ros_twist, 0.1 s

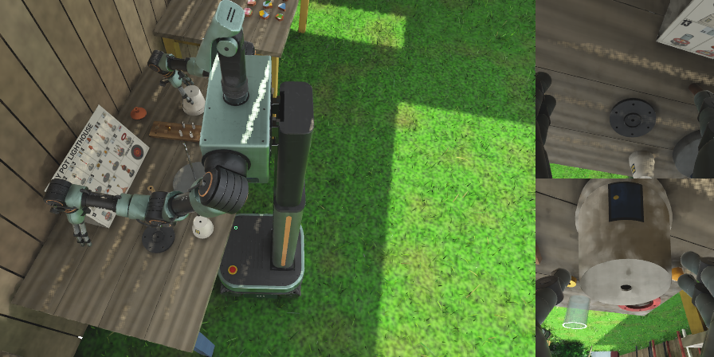R 359 -579 104, -43 -9 -90, 20 -98 0, 102, tips 0 -60 145, 12 59 147, -12 59 147. L 600 158 212, 0 0 -100, 0 -100 0, 126, tips 0 75 145, 12 -74 147, -12 -74 147. Base. Camera -43 662 1444, 1 -50 -87, -100 -3 0

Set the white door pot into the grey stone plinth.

right_twist: {linear: {x: -0.005, y: -0.005, z: -0.018}, angular: {x: 0.00, y: 0.00, z: 0.00}}
right_gripper: {position: 0.102}
right_thumb: {thumb_x: 0.000, thumb_y: 0.000, thumb_z: 0.000}
right_index: {index_x: 0.000, index_y: 0.000, index_z: 0.000}
right_middle: {middle_x: 0.000, middle_y: 0.000, middle_z: 0.000}
left_twist: {linear: {x: 0.003, y: 0.000, z: 0.001}, angular: {x: 0.00, y: 0.00, z: 0.00}}
left_gripper: {position: 0.126}
left_thumb: {thumb_x: 0.000, thumb_y: 0.000, thumb_z: 0.000}
left_index: {index_x: 0.000, index_y: 0.000, index_z: 0.000}
left_middle: {middle_x: 0.000, middle_y: 0.000, middle_z: 0.000}
cmd_vel: {linear: {x: 0.000, y: 0.000}, angular: {z: 0.00}}
